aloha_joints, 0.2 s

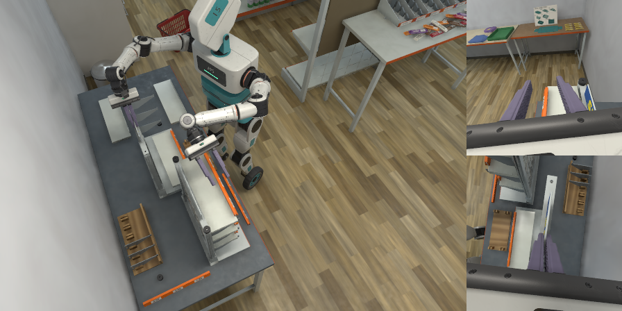R joints 113 12 -94 46 -64 89 -30, 611 -55 466, 12 31 -94, 92 -39 -1, 4. L joints 126 35 -118 73 -122 107 96, 589 483 554, 21 86 -47, 97 -24 0, 54. Torso joints 401. Base. Camera 1017 956 1709, -40 -37 -84, -67 74 -1
[2.192, 0.608, -2.067, 1.276, -2.138, 1.869, 1.679, 0.42, 1.968, 0.209, -1.643, 0.804, -1.112, 1.557, -0.521, 0.03, 0.401, 0.000, 0.000, 0.000]

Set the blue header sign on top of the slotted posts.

[2.192, 0.609, -2.067, 1.277, -2.138, 1.869, 1.679, 0.42, 1.962, 0.227, -1.643, 0.837, -1.118, 1.533, -0.512, 0.00, 0.401, 0.000, 0.000, 0.000]
